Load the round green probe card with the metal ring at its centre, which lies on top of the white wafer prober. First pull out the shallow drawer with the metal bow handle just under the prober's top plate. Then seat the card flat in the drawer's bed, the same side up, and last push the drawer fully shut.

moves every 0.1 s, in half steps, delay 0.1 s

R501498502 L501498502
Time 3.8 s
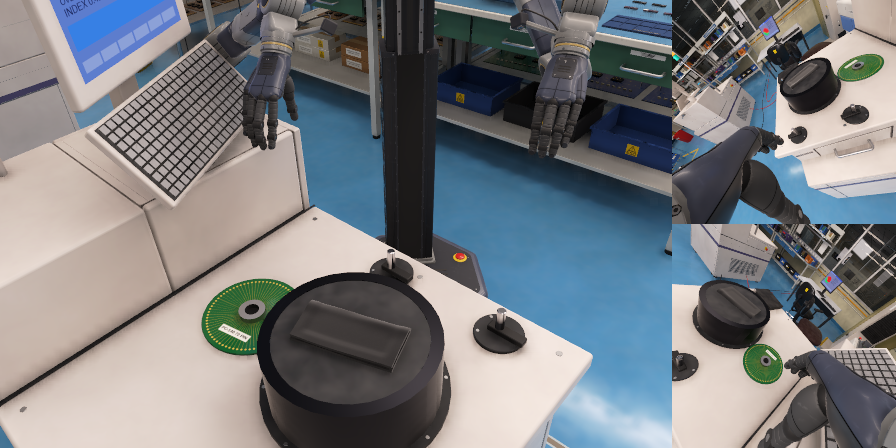C537 R463629498503600498464499407096t515488623i521606624m504606625r487607622l472604602e426615577 L584632481497600499545502589096t515512623i521394624m504394625r487393622l472396602e617634557

Re514520492
Re536548487
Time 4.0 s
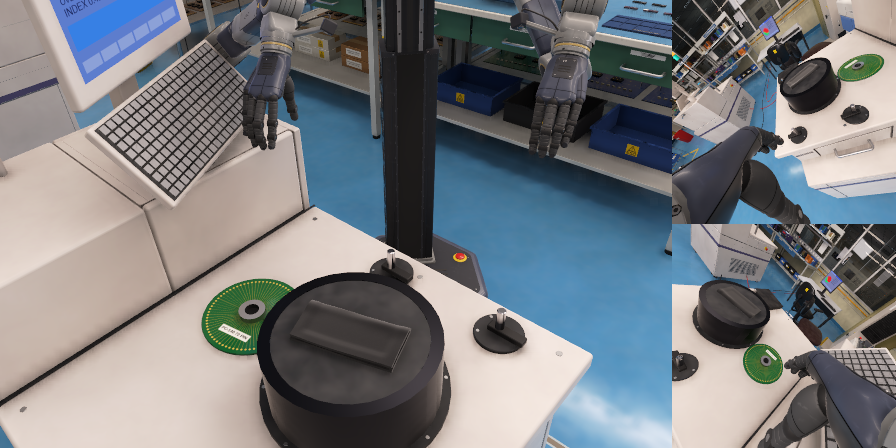C537 R463629498503600498464499407096t515488623i521606624m504606625r487607622l472604602e426615577 L584632481497600499545502589096t515512623i521394624m504394625r487393622l472396602e617634557

Re552562483
Re558560482 L502500504
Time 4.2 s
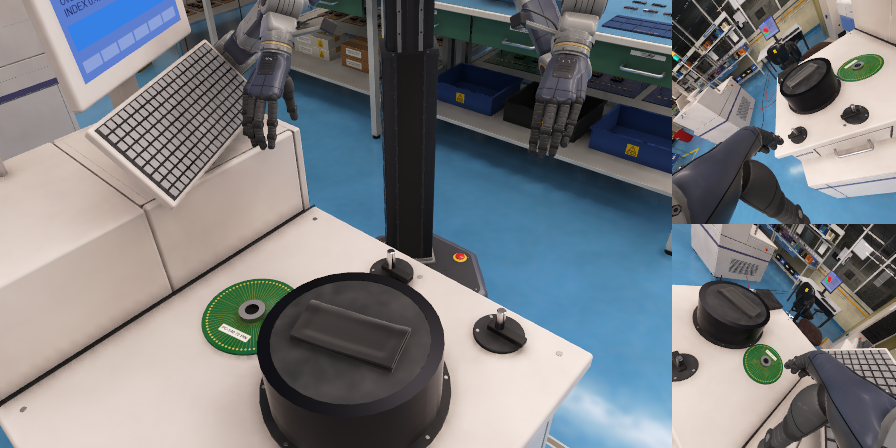C537 R463628498503600498464499407096t515488623i521606624m504606625r487607622l472604602e430620576 L583632481497600499545502589096t515512623i521394624m504394625r487393622l472396602e617634557

Re560554481
Re560548481
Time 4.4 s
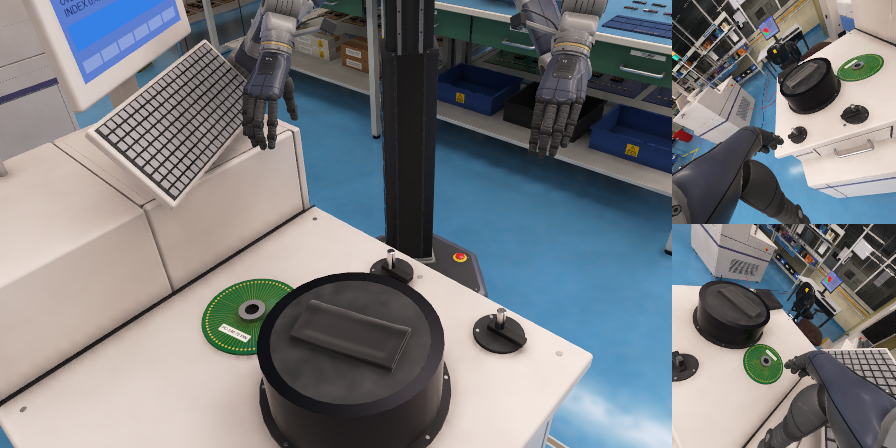C537 R463629497503600498464499407096t515488623i521606624m504606625r487607622l472604602e436627574 L584632481497600499545502589096t515512623i521394624m504394625r487393622l472396602e617634557

Re562542480
Re562536480
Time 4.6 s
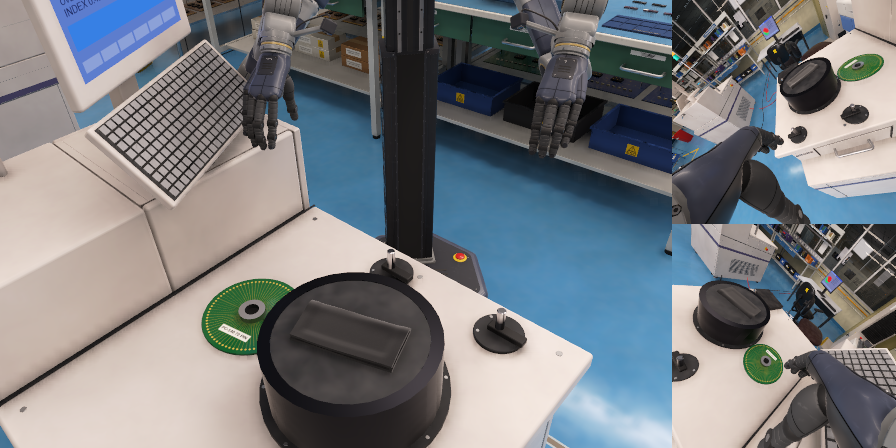C537 R463629498503600498464499407096t515488623i521606624m504606625r487607622l472604602e443632572 L584632481497600499545502589096t515512623i521394624m504394625r487393622l472396602e617634557

Re560530481
Re558524482
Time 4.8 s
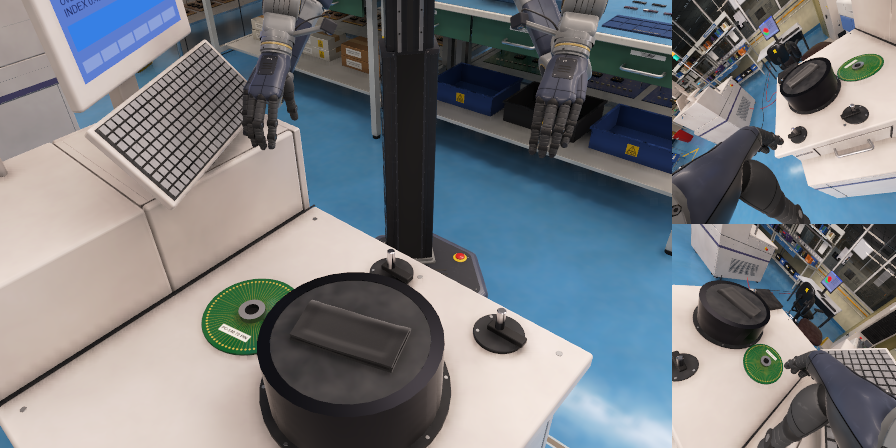C537 R463629498503600498464499407096t515488623i521606624m504606625r487607622l472604602e450636570 L584632481497600499545502589096t515512623i521394624m504394625r487393622l472396602e617634557

Re557520483
Re558518485
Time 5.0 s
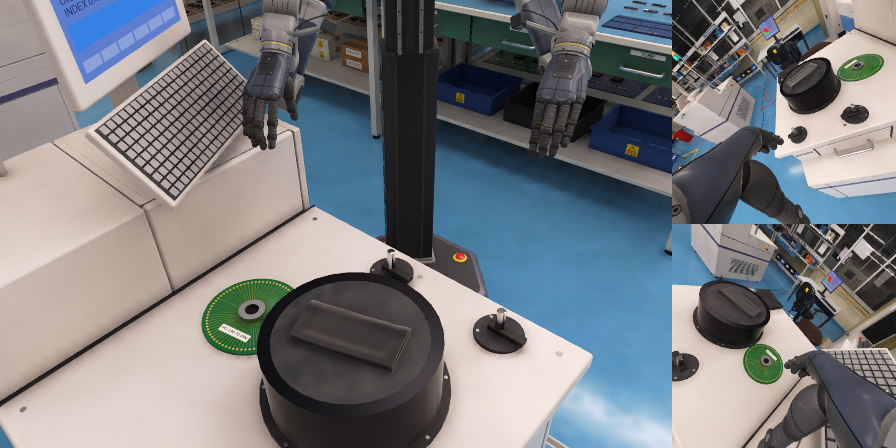C537 R463629498503600498464499407096t515488623i521606624m504606625r487607622l472604602e456639568 L584632481497600499545502589096t515512623i521394624m504394625r487393622l472396602e617634557

R502500504e543512488
Re519504494
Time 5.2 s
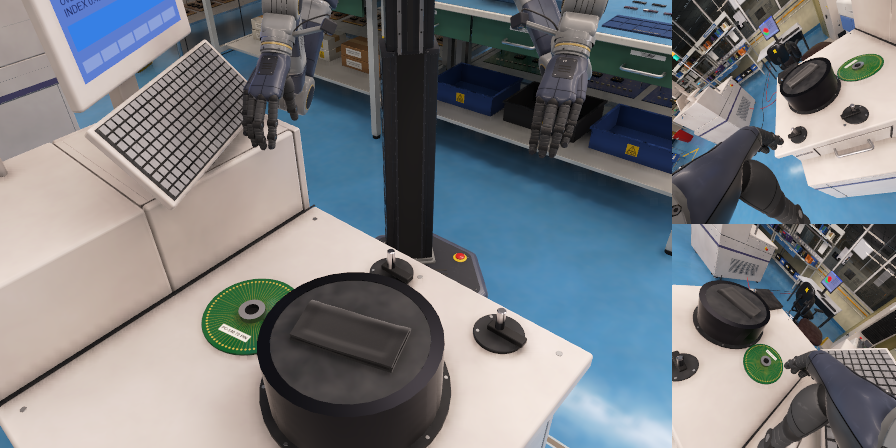C537 R463629498503600498464499407096t515488623i521606624m504606625r487607622l472604602e463641567 L584632481497600499545502589096t515512623i521394624m504394625r487393622l472396602e617634557

hold
hold
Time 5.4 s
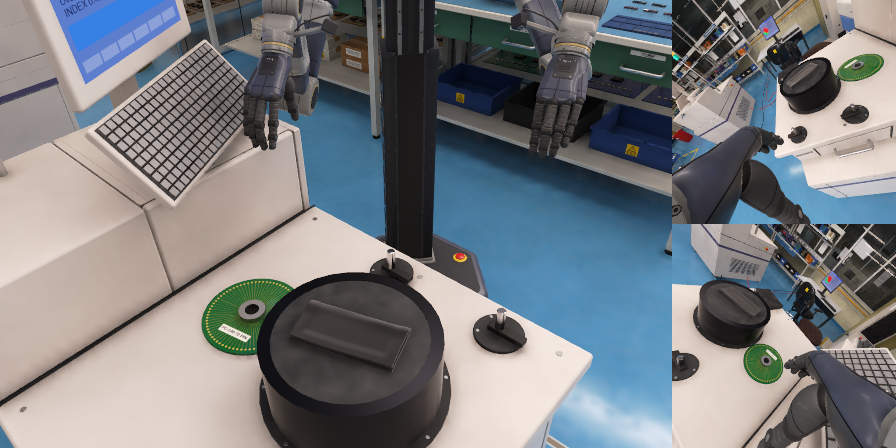C537 R463629498503600498464499407096t515488623i521606624m504606625r487607622l472604602e465642566 L584632481497600499545502589096t515512623i521394624m504394625r487393622l472396602e617634557

hold
R500498500
R498494496498500501500
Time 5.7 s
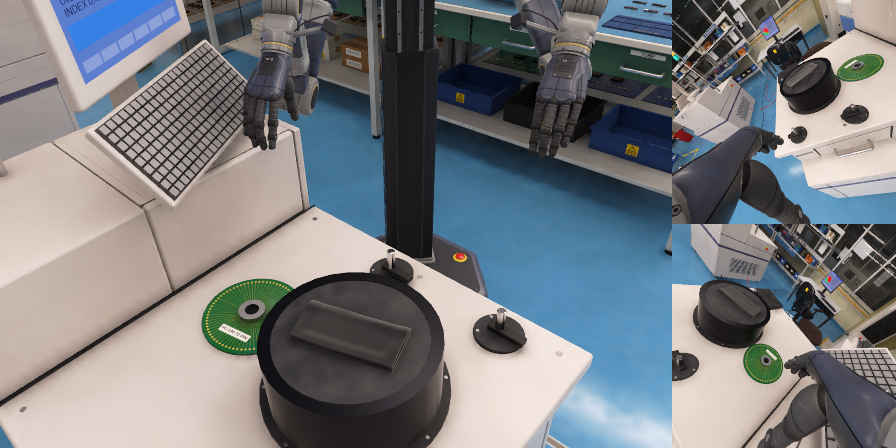C537 R463629498503600498464499407096t515488623i521606624m504606625r487607622l472604602e465642566 L584632481497600499545502589096t515512623i521394624m504394625r487393622l472396602e617634557

R492486489495500503500e506496490
R481476478490500507500e511494483
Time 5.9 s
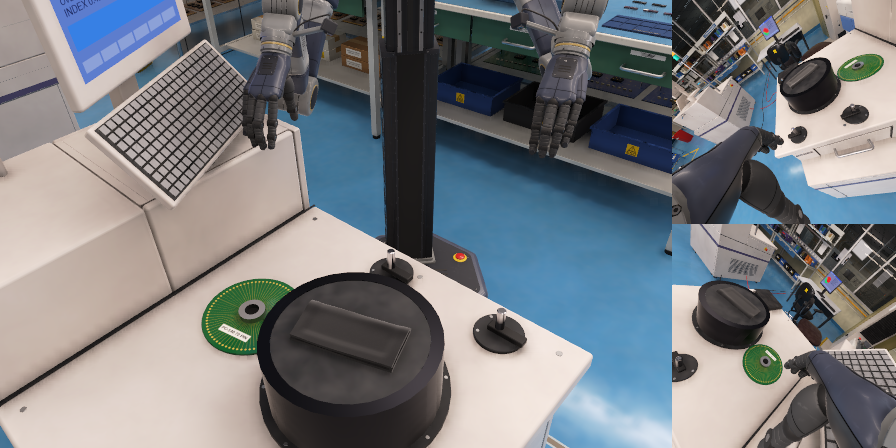C537 R463628497502600497464498407096t515488623i521606624m504606625r487607622l472604602e465641566 L584632481497600499545502589096t515512623i521394624m504394625r487393622l472396602e617634557

R473466467487500509500e514490476
R465458460483500511500e520486469
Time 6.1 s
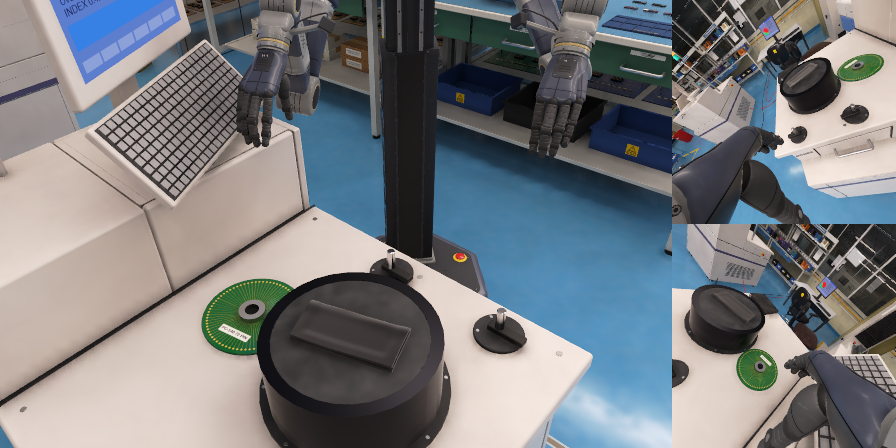C537 R460625493499600493464493407096t515488623i521606624m504606625r487607622l472604602e466641564 L584632481497600499545502589096t515512623i521394624m504394625r487393622l472396602e617634557

R459452454481502515500e527484465
R455448451482502517500e535480460
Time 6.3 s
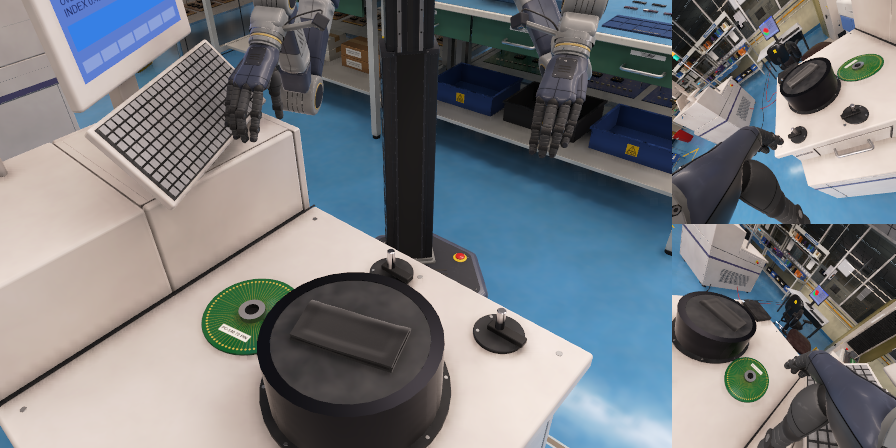C537 R456620488495599486465485408096t515488623i521606624m504606625r487607622l472604602e468639561 L584632481497600499545502589096t515512623i521394624m504394625r487393622l472396602e617634557

R453446451483502519500e542476456
R452450453484502520500e548474458
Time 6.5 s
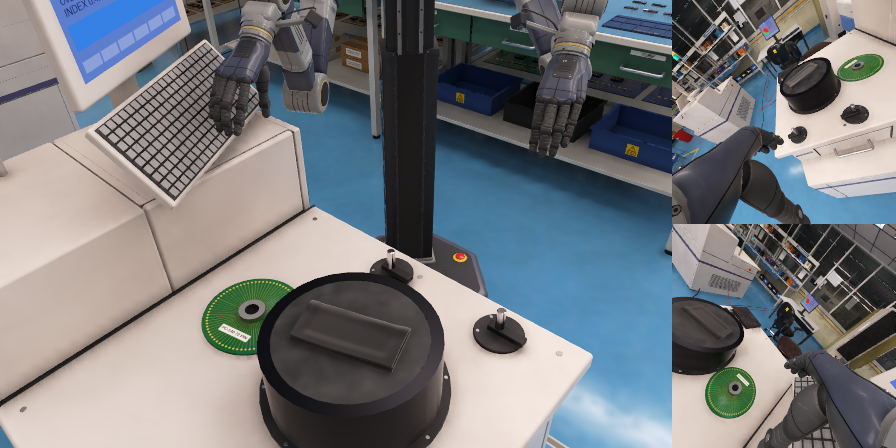C537 R450614482489597480465477409096t515488623i521606624m504606625r487607622l472604602e472637556 L584632481497600499545502589096t515512623i521394624m504394625r487393622l472396602e617634557

R454458457486502521500e556474460
R459468458492502523500e563470461
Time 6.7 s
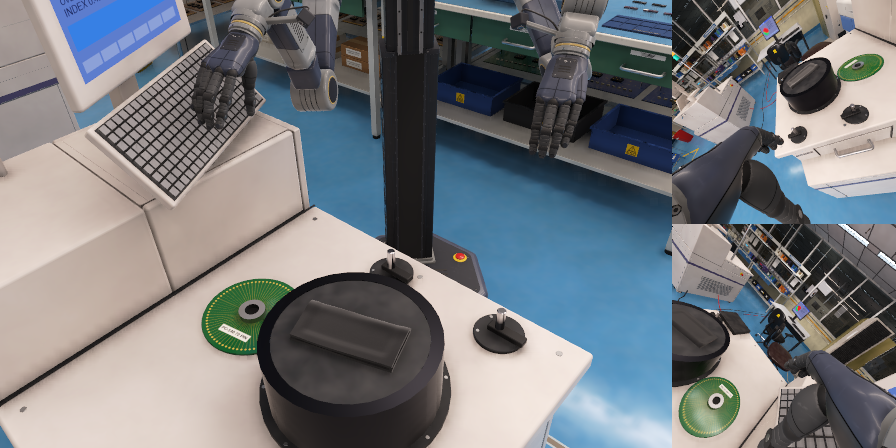C537 R445609476481595474466469411096t515488623i521606624m504606625r487607622l472604602e477634551 L584632481497600499545502589096t515512623i521394624m504394625r487393622l472396602e617634557

R466482459496500523500e568468465
R477496462500498521500e572466472
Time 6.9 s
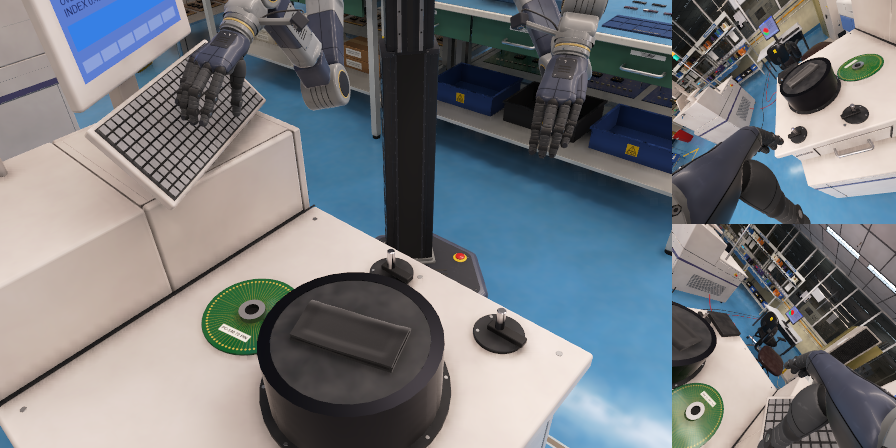C537 R440606471474593473469465412096t515488623i521606624m504606625r487607622l472604602e484630547 L584632481497600499545502589096t515512623i521394624m504394625r487393622l472396602e617634557

R490510465505496518500e574464478
R501520465510492518500e573464483
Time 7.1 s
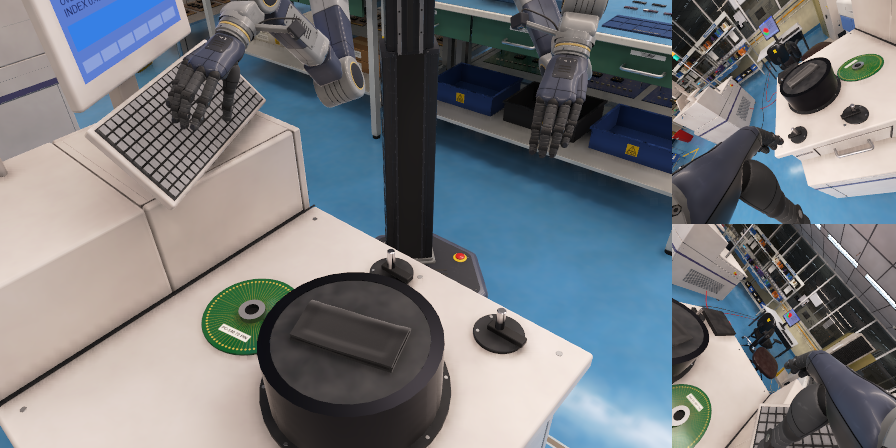C537 R438606468469591473471464411096t515488623i521606624m504606625r487607622l472604602e492627544 L584632481497600499545502589096t515512623i521394624m504394625r487393622l472396602e617634557

R514530467511490517500e569466490
R524534469511488517500e566468496
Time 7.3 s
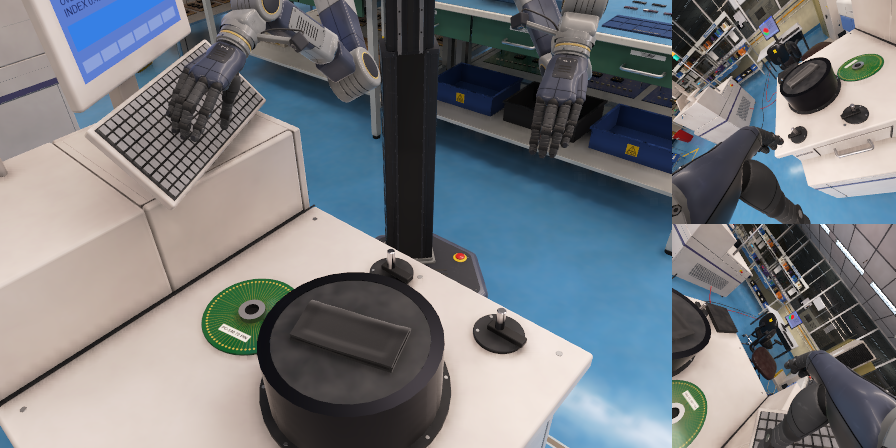C537 R438609463463590476478466409096t515488623i521606624m504606625r487607622l472604602e499622542 L584632481497600499545502589096t515512623i521394624m504394625r487393622l472396602e617634557

R530536472512486514500e559470500
R534536479511486512500e551474502
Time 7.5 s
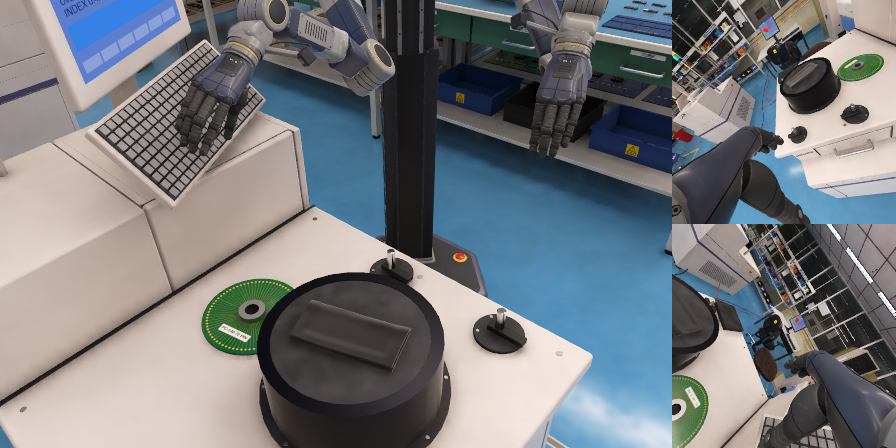C537 R441613459459589478484469406096t515488623i521606624m504606625r487607622l472604602e507619541 L584632481497600499545502589096t515512623i521394624m504394625r487393622l472396602e617634557

R533530482510488510500e543478504
R529522486509490509500e531482503
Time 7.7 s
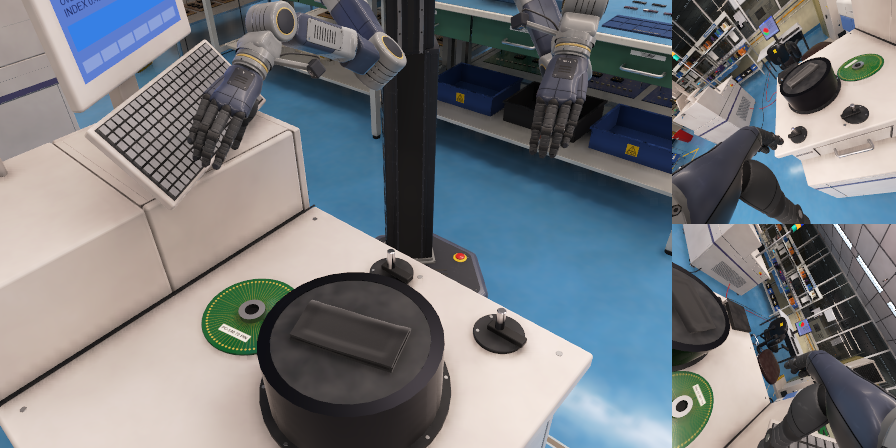C537 R445617457457588480490473404096t515488623i521606624m504606625r487607622l472604602e513616541 L584632481497600499545502589096t515512623i521394624m504394625r487393622l472396602e617634557

R521516493506494506500e520488503
R510508497e510494501
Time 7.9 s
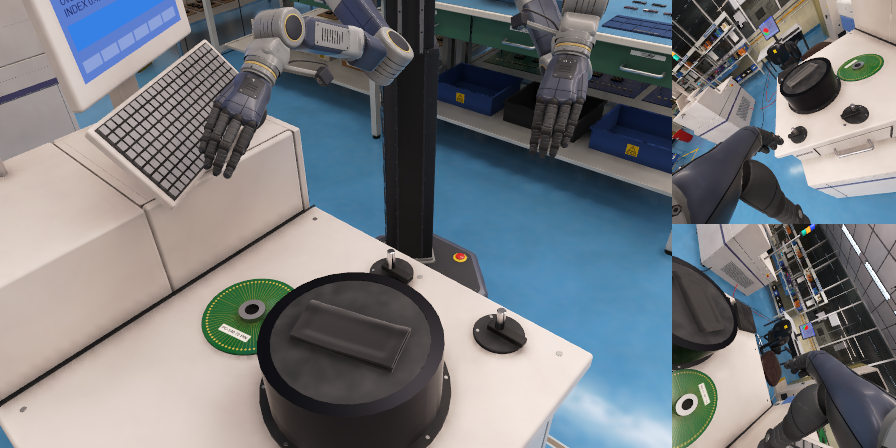C537 R448620455455587481494476403096t515488623i521606624m504606625r487607622l472604602e516614542 L584632481497600499545502589096t515512623i521394624m504394625r487393622l472396602e617634557

R501502502500498500500
R499498503
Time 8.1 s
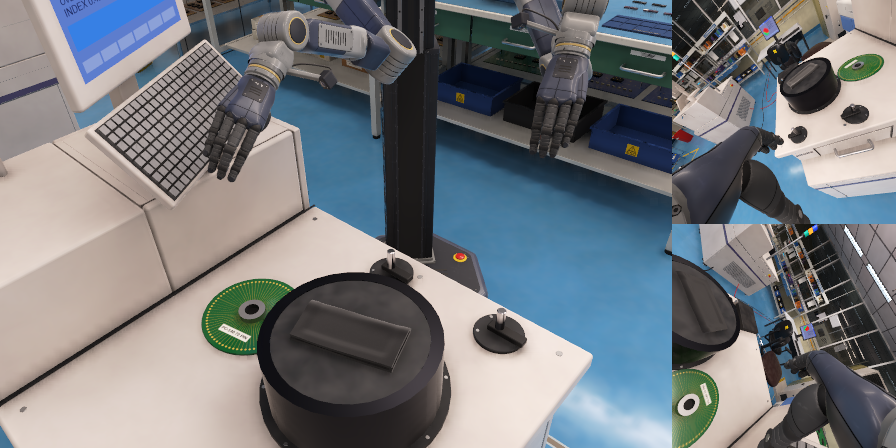C537 R449620455454587481495476403096t515488623i521606624m504606625r487607622l472604602e518613542 L584632481497600499545502589096t515512623i521394624m504394625r487393622l472396602e617634557

hold
hold
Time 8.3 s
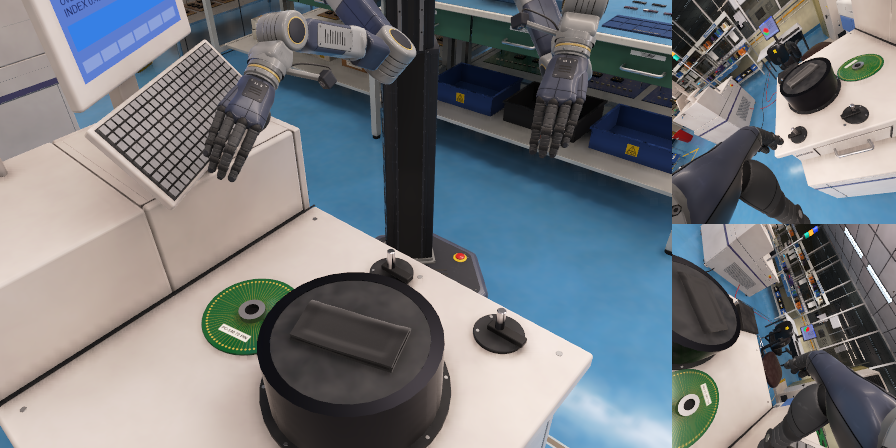C537 R449620455454587481495476403096t515488623i521606624m504606625r487607622l472604602e518613542 L584632481497600499545502589096t515512623i521394624m504394625r487393622l472396602e617634557

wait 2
R498498505
hold
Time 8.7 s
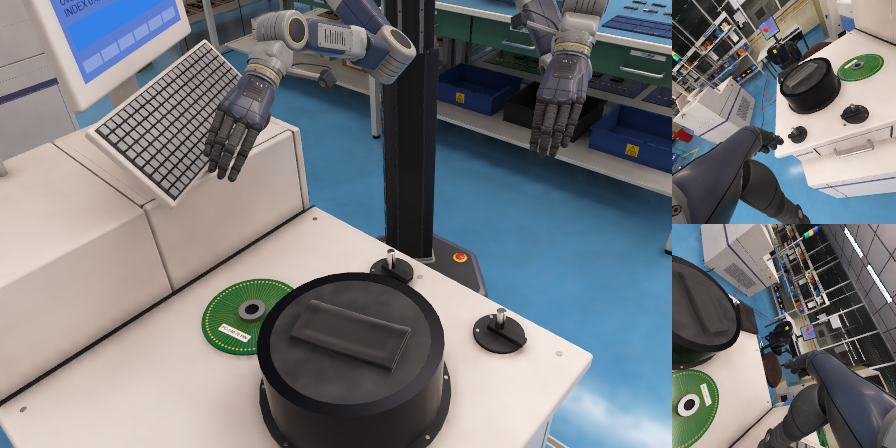C537 R449620455454587481495476403096t515488623i521606624m504606625r487607622l472604602e518613542 L584632481497600499545502589096t515512623i521394624m504394625r487393622l472396602e617634557

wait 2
R499500503 L499500503
R499506503e499508498 L499506503e499506498
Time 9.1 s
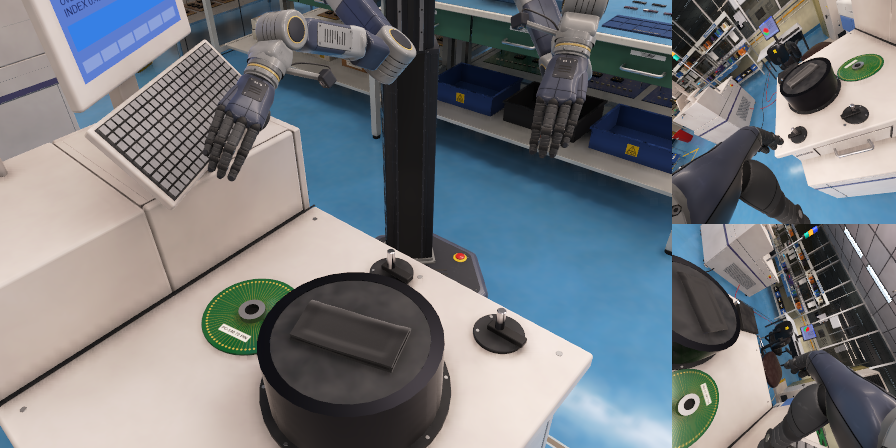C537 R448620455454587481495476403096t515488623i521606624m504606625r487607622l472604602e518613542 L584632481497600499545502589096t515512623i521394624m504394625r487393622l472396602e617634557

R499518503e499518498 L499518503e499518498
R499528503e499530498 L498528501e501528497
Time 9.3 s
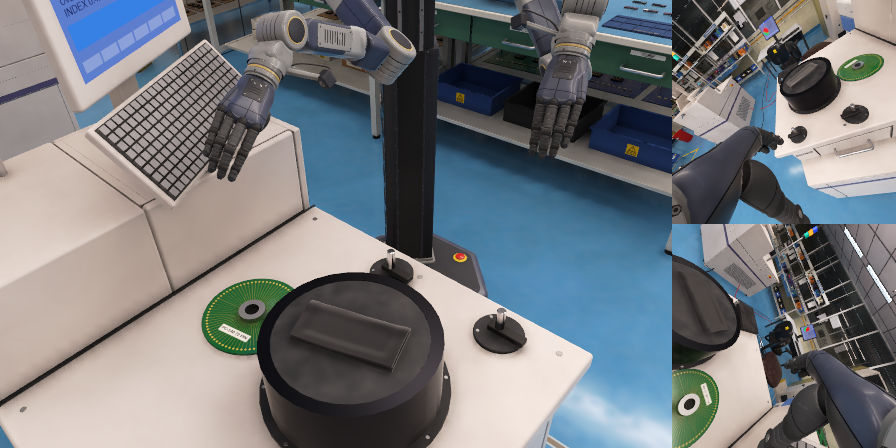C537 R448620455454587481495476403096t515488623i521606624m504606625r487607622l472604602e518614542 L584632481497600499545502589096t515512623i521394624m504394625r487393622l472396602e617635557

R499536503e499538498 L500538500e499536498
R499546503e498544501 L501546502e499544503
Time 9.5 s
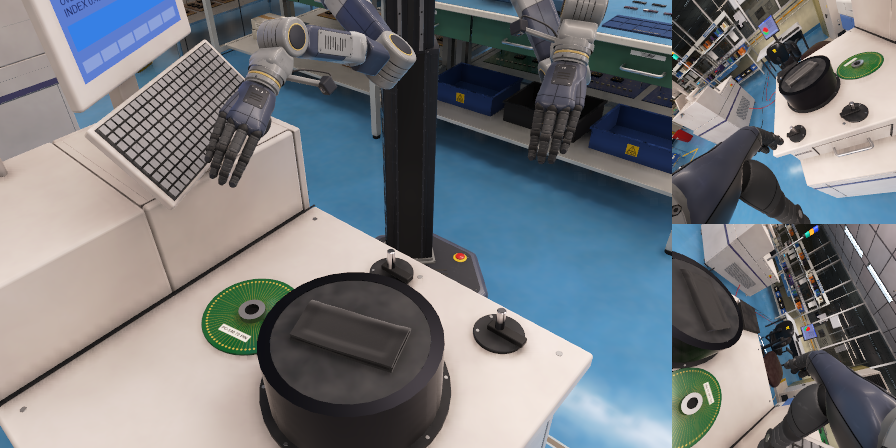C537 R448624455454587481495476403096t515488623i521606624m504606625r487607622l472604602e518617542 L584636481497600499545502589096t515512623i521394624m504394625r487393622l472396602e617638557

R499550503e499546503 L499550503e498546505
R501544502e498544501 L499544503e499542503
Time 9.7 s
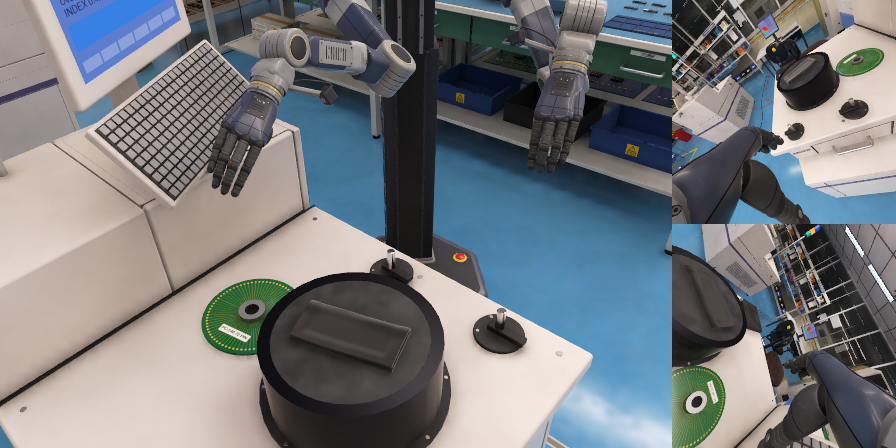C537 R448630455454587481495476403096t515488623i521606624m504606625r487607622l472604602e518622542 L584641481497600500545502589096t515512623i521394624m504394625r487393622l472396602e617643557

R499538503e497540499 L499538503e499540498
R499538503e499540498 L499538503e499540498
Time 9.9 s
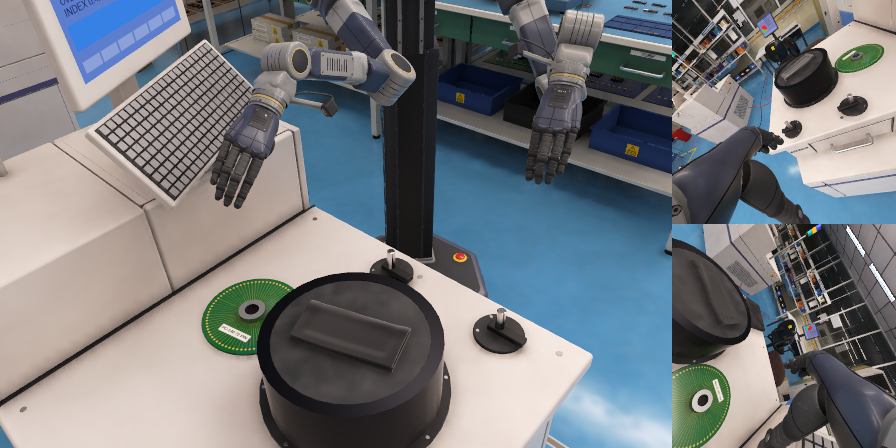C537 R449635455454587481495476403096t515488623i521606624m504606625r487607622l472604602e518627543 L584647481497600499545502589096t515512623i521394624m504394625r487393622l472396602e617648558

R499540503e499540498 L499540503e499540498
R499542503e497540499 L499540503e500540500
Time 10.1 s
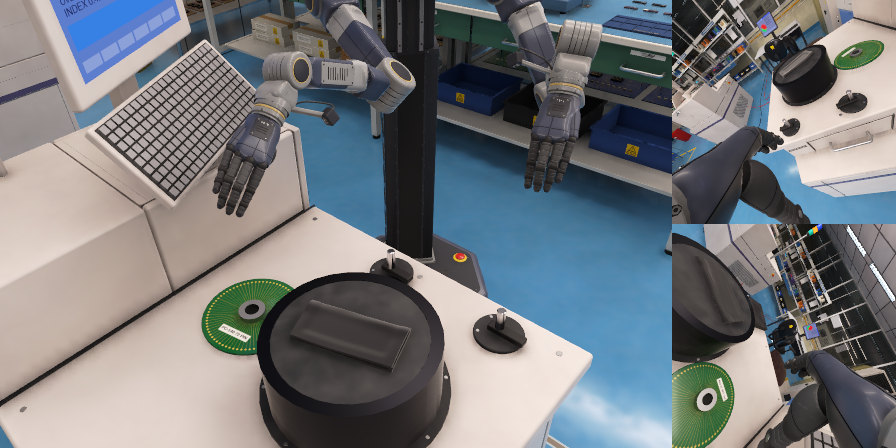C537 R448639455454587481495476403096t515488623i521606624m504606625r487607622l472604602e518631543 L584651481497600499545502589096t515512623i521394624m504394625r487393622l472396602e617652558

R499538503e497538499 L499538503e501538497
R499538503e499538498 L499538503e501538497
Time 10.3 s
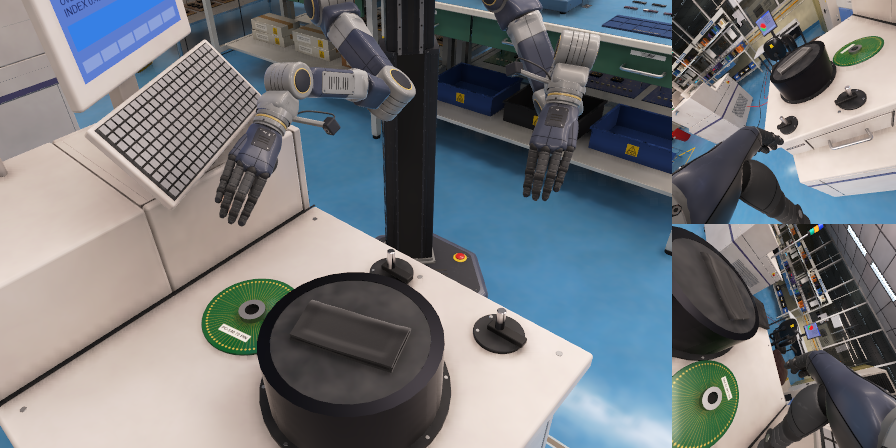C537 R448644455454587481495476403096t515488623i521606624m504606625r487607622l472604602e518636543 L584656481497600499545502589096t515512623i521394624m504394625r487393622l472396602e617657558

R499536503e499538498 L499536503e500538496
R501536502e499540498 L499536503e500538496
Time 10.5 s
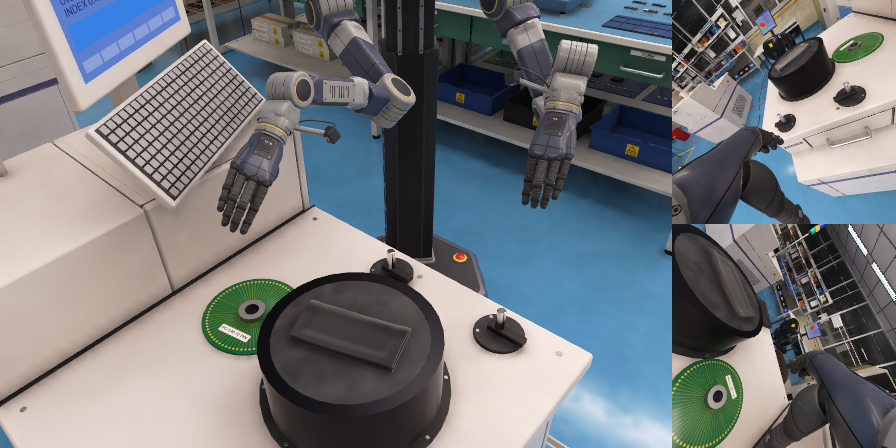C537 R448648455454587481495476403096t515488623i521606624m504606625r487607622l472604602e518640543 L584660481497600499545502589096t515512623i521394624m504394625r487393622l472396602e617661558

R499540503e497542499 L499540503e499540498
R499540503e497540499 L499540503e500540500
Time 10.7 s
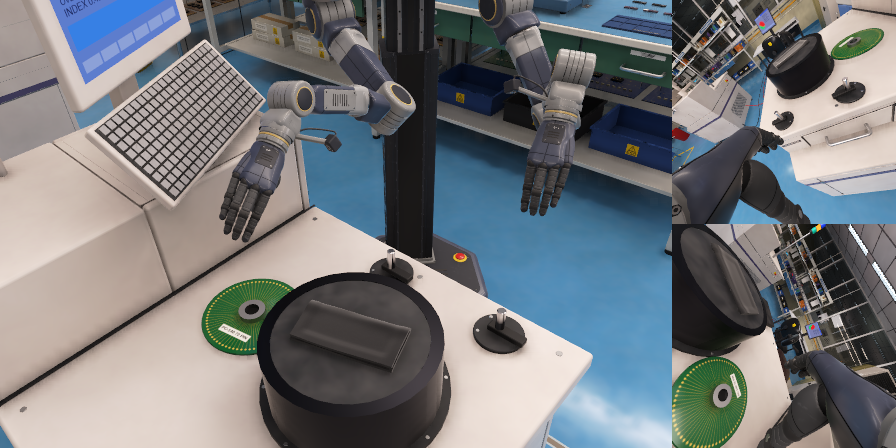C537 R449653455454587481495476403096t515488623i521606624m504606625r487607622l472604602e518645543 L584665481497600499545502589096t515512623i521394624m504394625r487393622l472396602e617666558

R499540503e497540499 L498540501e500538500
R499536503e499536498 L500536500e501536497
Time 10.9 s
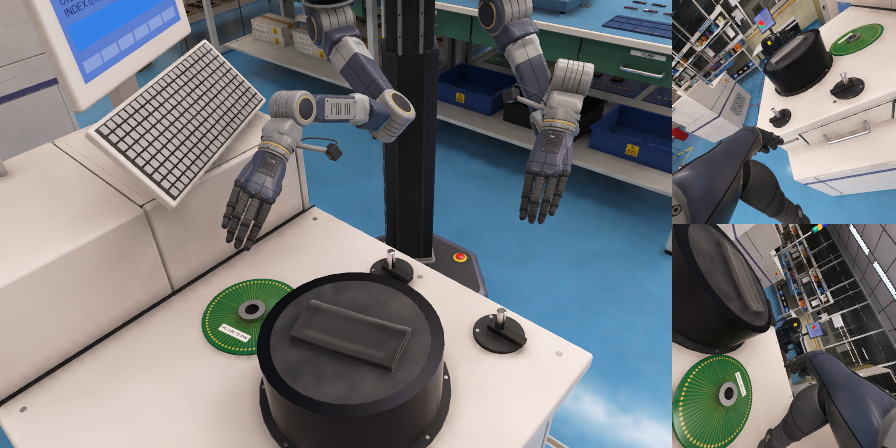C537 R449656455454587481495476403096t515488623i521606624m504606625r487607622l472604602e518650543 L584668481497600500545502589096t515512623i521394624m504394625r487393622l472396602e617670558

R498536501e499536498 L501536502e499538498
R500536500e499538498 L499536503e499538498
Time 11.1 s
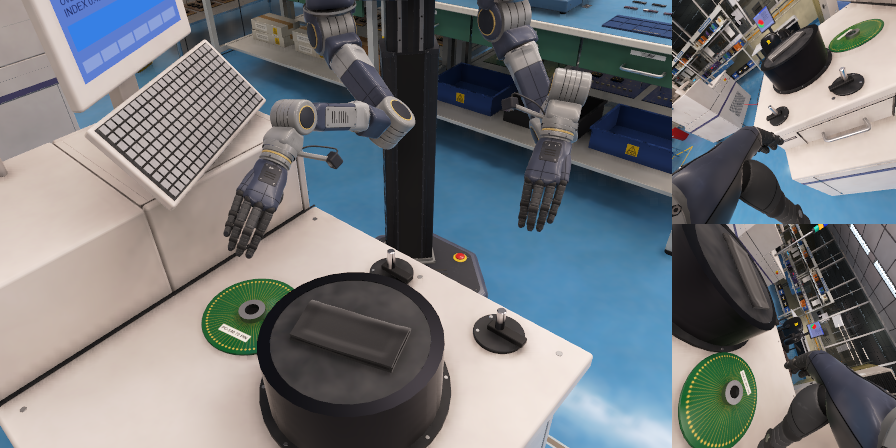C537 R449661456454587481495476403096t515488623i521606624m504606625r487607622l472604602e518654543 L584673481497600499545502589096t515512623i521394624m504394625r487393622l472396602e617674558

R499534503e499538498 L499534503e500538496
R499526503e500534496 L499526503e502534492
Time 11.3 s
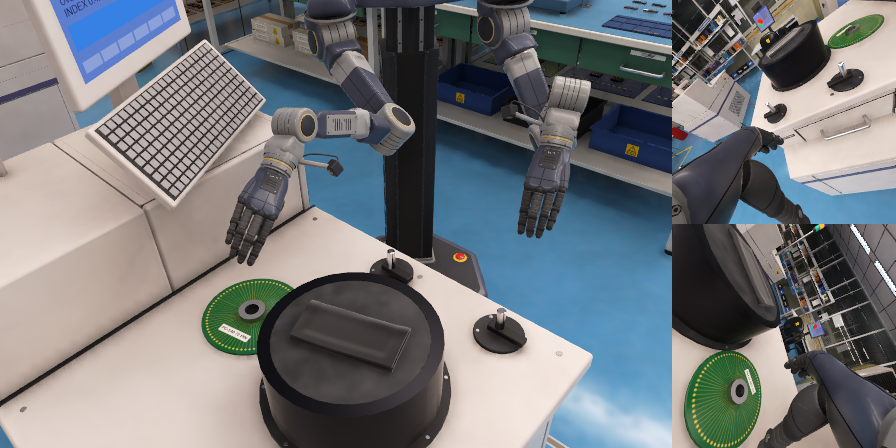C537 R448666455454587481495476403096t515488623i521606624m504606625r487607622l472604602e518658543 L584678481497600499545502589096t515512623i521394624m504394625r487393622l472396602e617679558

R499516503e498522496 L499516503e501522493
hold
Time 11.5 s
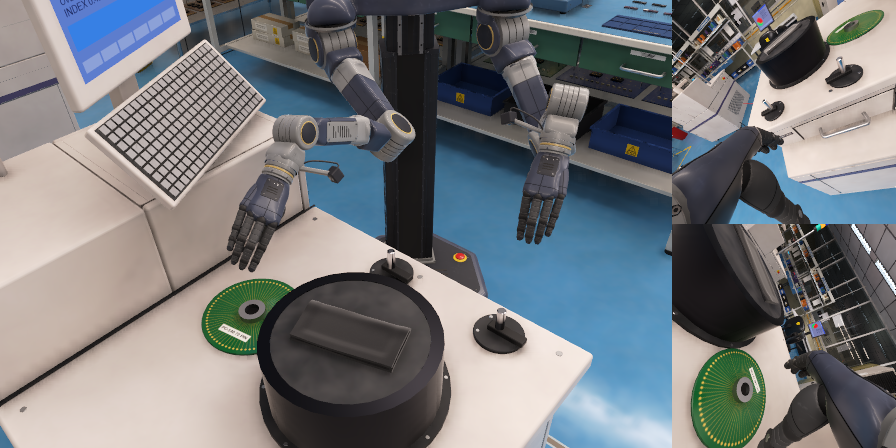C537 R448669455454587481495476403096t515488623i521606624m504606625r487607622l472604602e518662542 L584681481497600499545502589096t515512623i521394624m504394625r487393622l472396602e617683557

hold
hold
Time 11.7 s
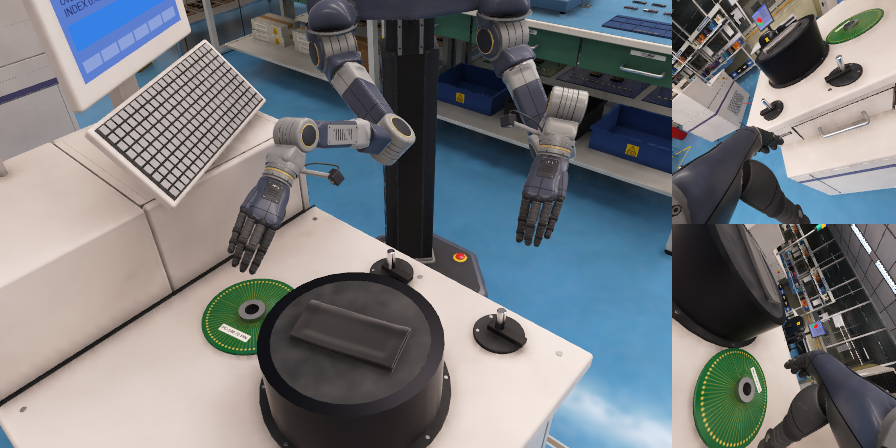C537 R448670455454587481495476403096t515488623i521606624m504606625r487607622l472604602e518663542 L584682481497600499545502589096t515512623i521394624m504394625r487393622l472396602e617684557

hold
hold
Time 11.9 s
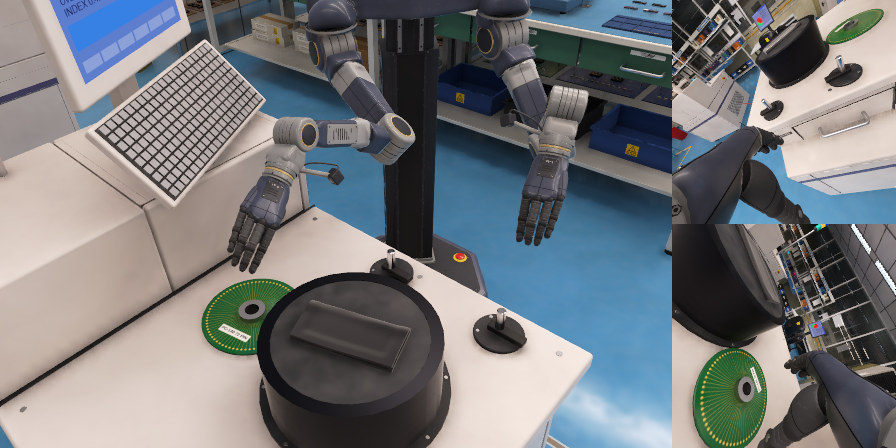C537 R448670456454587481495476403096t515488623i521606624m504606625r487607622l472604602e518663542 L584682481497600499545502589096t515512623i521394624m504394625r487393622l472396602e617684557

L502502499497502504500t500492501i500508501m500508500r500509500l500506503
L504502498494504506500t500489501i500512501m500512500r500512500l500509505
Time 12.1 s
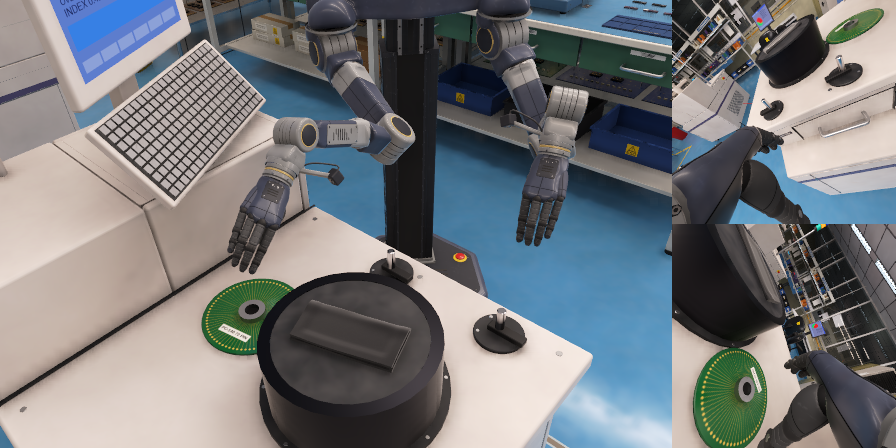C537 R448670455454587481495476403096t515488623i521606624m504606625r487607622l472604602e518663542 L584682481497600499545502589096t515512623i521395624m504394625r487393622l472396602e617684557

L505502497490506507500t500488501i500513501m500512500r500512500
L505502497488508511500t500488500i500511500m500512500r500512500l501506503
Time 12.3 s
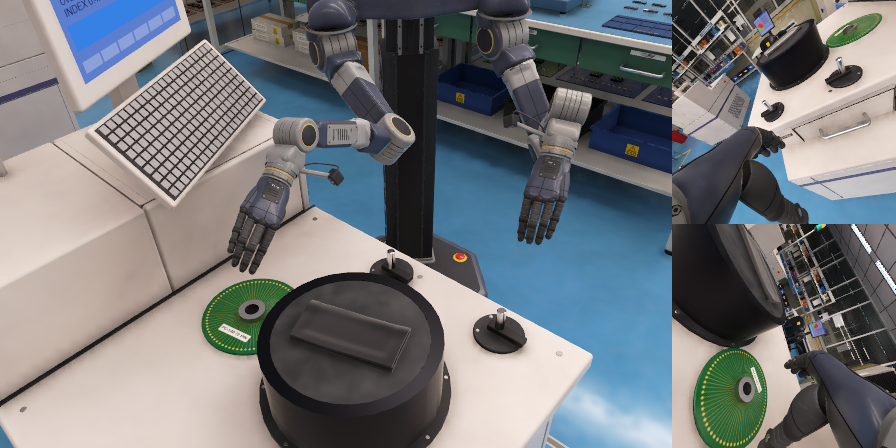C537 R448670455454587481495476403096t515488623i521606624m504606625r487607622l472604602e518663542 L584682480494600497547506588084t515503624i521405626m504403625r487403622l472402606e617685558

L505506493485510515500t500488500i500511500m500512500r500512500l501509503
L502512492482510517500t500488500i500510500m500512500r500512500l501510502
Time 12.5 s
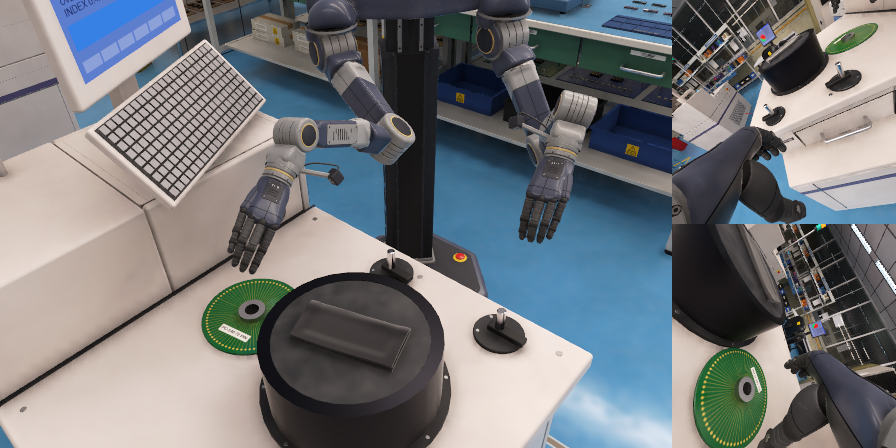C537 R448670455454587481495476403096t515488623i521606624m504606625r487607622l472604602e518663542 L585683480489599492549513586071t515496624i521411626m504410625r488410622l472406607e617686560

L493520492480512518500t500488500i500511500m500512500r500512500l500510501
L485528494478514519500t500489500i500512500m500512500r500512500l500512500
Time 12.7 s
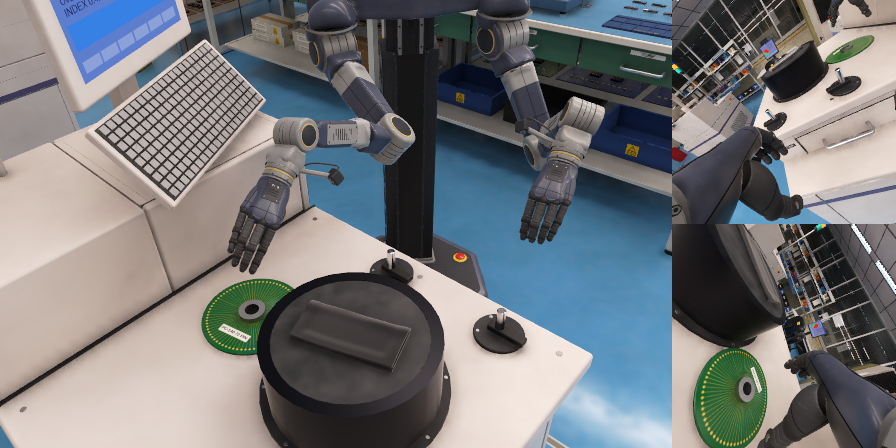C537 R448670455454587481495476403096t515488623i521606624m504606625r487607622l472604602e518663542 L584684478482597485552522583056t515489624i521418626m504418625r488418622l473414609e617689563

L475538496477512517500t500490500i500511500m500511500r500511500l500512500
L461548499479512516500t500492500i500506500m500505500r500505500l500505500
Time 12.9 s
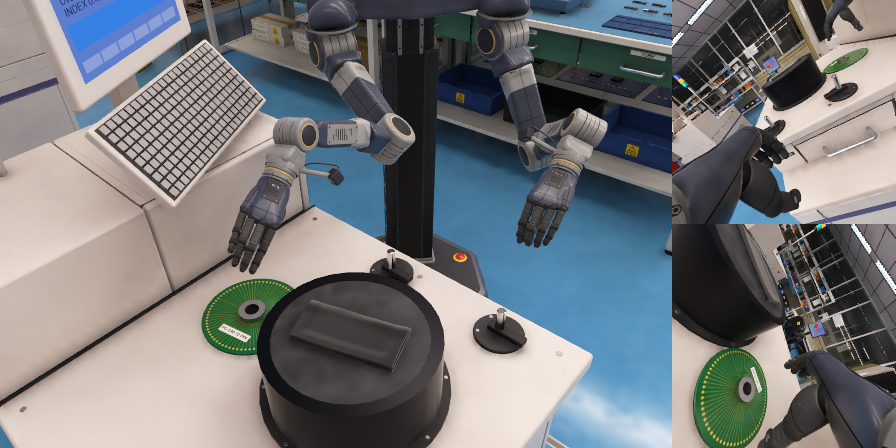C537 R448670455454587481495476403096t515488623i521606624m504606625r487607622l472604602e518663542 L583687477476595480554530579045t515483624i521424626m504424625r488424622l473419609e615692568

L449552503483510514500t500498500i500503500m500503500r500503500l500505500
L445552507483508511500t500501500i500502500
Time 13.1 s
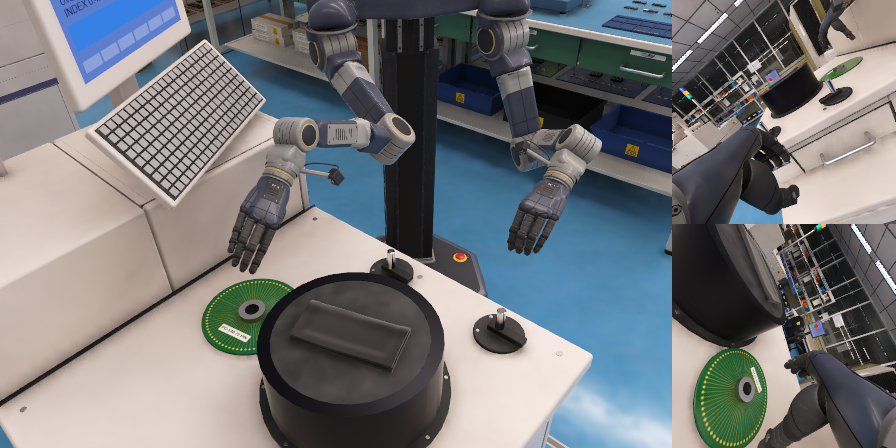C537 R448670455454587481495476403096t515488623i521606624m504606625r487607622l472604602e518663542 L577693476468591473555541572033t515477625i521430626m504429625r488429622l473425609e612696573

L440550512485508510500t500496499i500504499m500503499
L438546516485508510500t500498500i500500499m500501500
